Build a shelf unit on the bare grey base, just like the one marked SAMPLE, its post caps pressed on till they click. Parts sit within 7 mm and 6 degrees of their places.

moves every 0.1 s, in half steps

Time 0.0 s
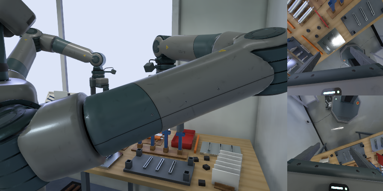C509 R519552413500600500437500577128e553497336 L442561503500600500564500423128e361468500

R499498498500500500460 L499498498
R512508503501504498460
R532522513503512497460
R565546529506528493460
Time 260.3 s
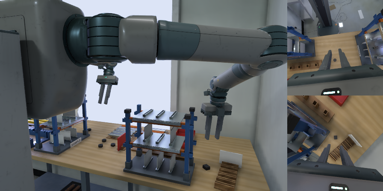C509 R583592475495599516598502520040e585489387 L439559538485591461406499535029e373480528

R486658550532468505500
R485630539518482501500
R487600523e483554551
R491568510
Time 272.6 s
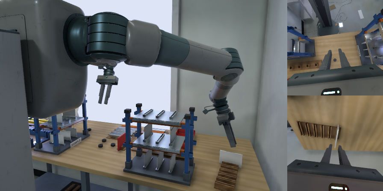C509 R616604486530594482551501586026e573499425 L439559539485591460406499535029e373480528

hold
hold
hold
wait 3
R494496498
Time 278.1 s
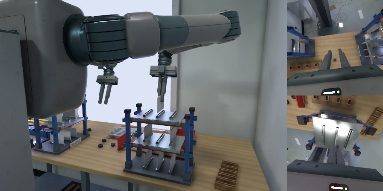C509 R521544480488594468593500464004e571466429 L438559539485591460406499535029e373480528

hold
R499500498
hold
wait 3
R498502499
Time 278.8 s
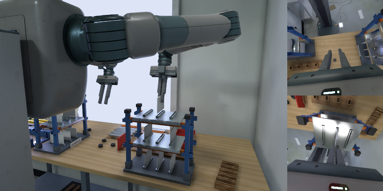C509 R521545480488594468593500464004e572467429 L438559539485591460406499535029e373480528

R498506501
R498508501e495500509
R498510501
R498510501
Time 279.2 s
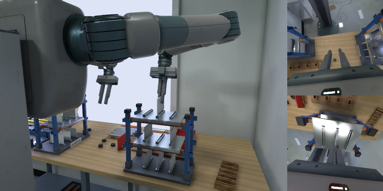C509 R521546481488594468593500464004e571467429 L439559539485591460406499535029e373480528

R498512499
R499512498
R499510498
R499510498
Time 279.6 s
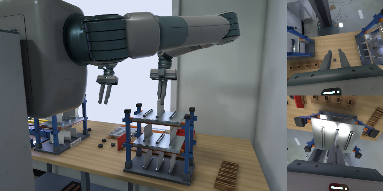C509 R521548481488594468593500464004e571468430 L438559539485591460406499535029e373480528

R499510498
R497512497
R496510499
hold
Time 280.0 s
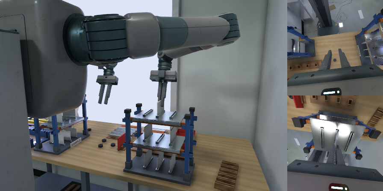C509 R521550481488594468593500464004e571469430 L438559539485591460406499535029e373480528

R498504499
hold
hold
R499500498
R499498498500500500510
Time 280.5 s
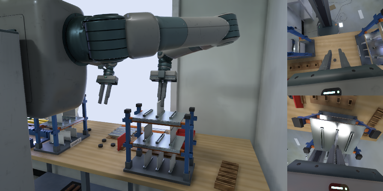C509 R521550481488594468593500464004e571469430 L438559538485591460406500535029e373480528

R499498498500500500506
hold
hold
R497492497
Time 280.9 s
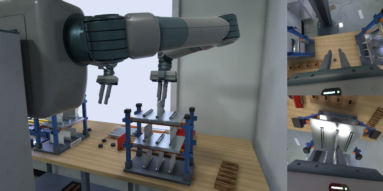C509 R521550481488594468593500464009e571469430 L439559539485591460406499535029e373480528

R497474497
R497450497
R498430499
R495424496500500500540
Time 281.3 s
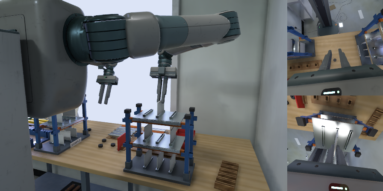C509 R521544481488594468593500464009e571466429 L438559539485591460406499535029e373480528

R478438490500500500540
R453456481500500500530
R414474466e484478520
R380482454e476476533
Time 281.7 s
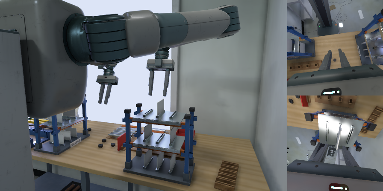C509 R515536479488594468593500464060e570462429 L439559538485591460406499535029e373480528

R354488442e466476547
R339492436e456478560
R331496436e444480574
R327500437e430482586
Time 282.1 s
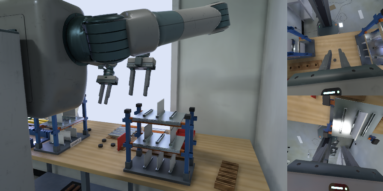C509 R490535469488594469593499464060e564457438 L438559539485591460406499535029e373480528

R328506439e417486595
R334512441e406490598
R349516445e408494591
R368516451e411498579
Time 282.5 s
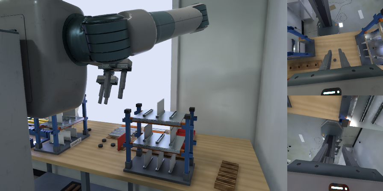C509 R464537460489594468593499464060e549454454 L438559539485591460406500535029e373480528

R399514459
R427510471
R457506482
hold
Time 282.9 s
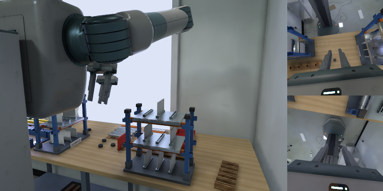C509 R450539455488594468593499464060e538453462 L438559539485591460406500535029e373480528

R493500494
hold
hold
hold
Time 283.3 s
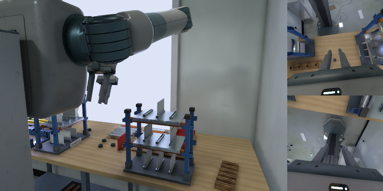C509 R449539455488594468593500464060e538453463 L438559539485591460406500535029e373480528

hold
hold
hold
hold
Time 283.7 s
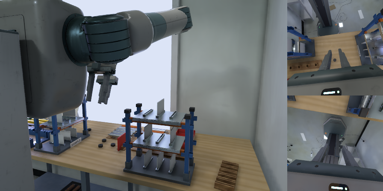C509 R449539455488594468593500464060e538453463 L438559539485591460406500535029e373480528

hold
R501498496
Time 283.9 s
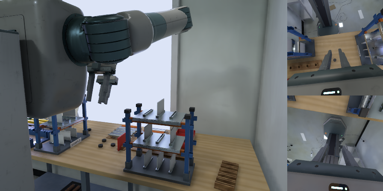C509 R449539455488594468593500464060e538453463 L438559539485591460406500535029e373480528

done
